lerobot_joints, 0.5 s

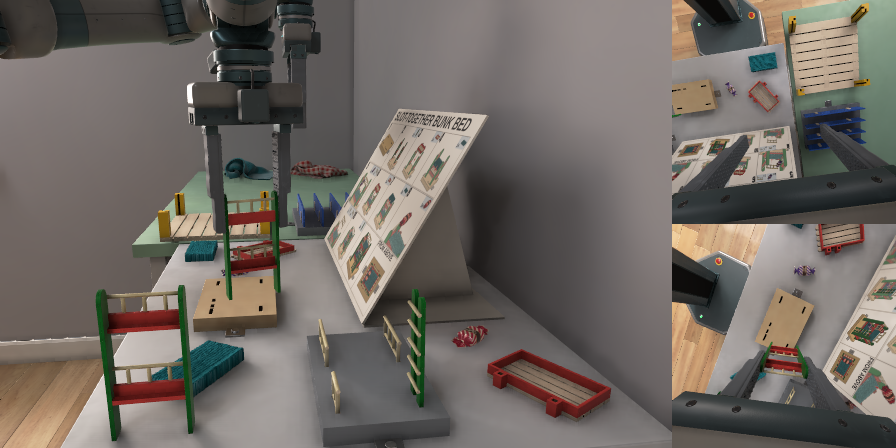R joints 90 21 -91 113 -90 89 -13, 504 -19 937, 0 0 -100, 96 27 0, 67. L joints 102 55 -91 103 99 -97 48, 586 348 1045, 0 0 -100, 0 100 0, 128. Torso joints 687. Base. Camera 527 -668 1085, 13 96 -23, 99 -13 0
{"right_j1.pos": 90.0, "right_j2.pos": 20.5, "right_j3.pos": -90.7, "right_j4.pos": 113.2, "right_j5.pos": -90.5, "right_j6.pos": 89.2, "right_j7.pos": -13.2, "right_grip.pos": 52, "left_j1.pos": 101.9, "left_j2.pos": 55.3, "left_j3.pos": -90.7, "left_j4.pos": 102.9, "left_j5.pos": 98.7, "left_j6.pos": -97.3, "left_j7.pos": 48.1, "left_grip.pos": 100, "t1.pos": 687.4, "forward.pos": 0.0, "left.pos": 0.0, "turn_left.pos": 0.0}

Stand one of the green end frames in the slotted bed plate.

{"right_j1.pos": 89.0, "right_j2.pos": 20.3, "right_j3.pos": -91.2, "right_j4.pos": 117.3, "right_j5.pos": -91.7, "right_j6.pos": 89.1, "right_j7.pos": 6.4, "right_grip.pos": 48, "left_j1.pos": 101.9, "left_j2.pos": 55.3, "left_j3.pos": -90.7, "left_j4.pos": 102.9, "left_j5.pos": 98.7, "left_j6.pos": -97.3, "left_j7.pos": 48.1, "left_grip.pos": 100, "t1.pos": 687.4, "forward.pos": 0.1, "left.pos": 0.0, "turn_left.pos": 0.0}
